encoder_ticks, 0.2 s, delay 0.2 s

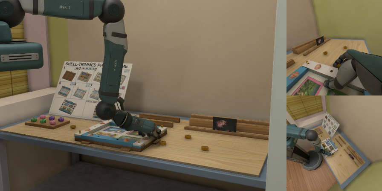R joints 18 84 107 -67 59, 551 -118 838, 63 34 -70, 48 -88 1, 35, tips 16 11 124, 15 78 126, 7 44 74. Torso joints 845. Base. Camera -268 -1136 1259, 60 78 -19, 79 -61 -1
2250,3004,3264,1280,2722,35,16,11,124,15,78,126,7,44,74,845,0,0,2048

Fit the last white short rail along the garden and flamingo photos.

2252,2969,3298,1280,2720,33,14,13,124,15,79,126,7,44,74,845,0,0,2048
